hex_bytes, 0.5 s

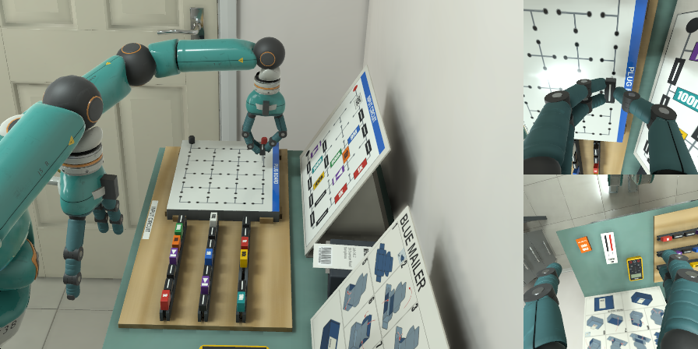R -229 626 809, 0 100 0, 16 0 99, 126, tips 0 -75 146, 12 74 147, -12 74 147. L 16 827 1493, -4 100 0, 100 4 -1, 7, tips 0 11 144, 12 -13 146, -12 -13 146. Base. Camera 931, 1 52 85, 100 -2 0

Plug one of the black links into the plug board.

8008008008008008000008008008008008008008008008007F08398ED8937E2832FFF800800800800800800800800800800800800
